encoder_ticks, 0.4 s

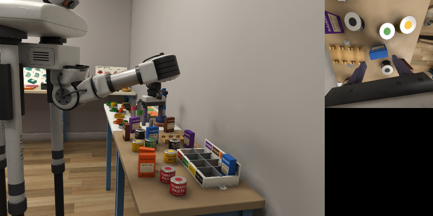R joints 5 109 -93 113 -73 80 -20, 518 357 128, 0 1 -100, -81 -58 0, 73. Torso joints 607. Base. Camera 621 -958 452, -4 98 -20, 100 6 6
2107,3293,988,3334,1214,2953,1823,73,607,0,0,2048

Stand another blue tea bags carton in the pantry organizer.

2115,3287,981,3339,1206,2946,1825,73,607,0,0,2048
